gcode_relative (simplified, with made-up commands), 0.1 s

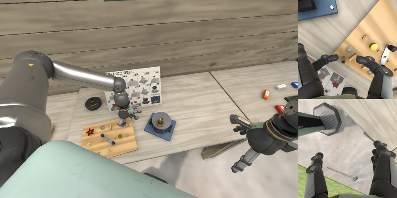R 349 -234 1182, 0 1 -100, 97 -26 -1, 126, tips 0 -75 145, 23 74 147, 0 74 147, -23 74 147. L 426 283 923, -1 -1 -100, -95 31 0, 41, tips 0 30 129, 23 -102 129, 0 -29 131, -23 -103 129. Base. Head 20 51. Camera 126 27 1612, 59 22 -78, 34 -94 0

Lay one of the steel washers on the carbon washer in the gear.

T2 G91 G1 X-0.7 Y3.7 Z-9.2 A0.2 B-0.3 C1.6 S40.8
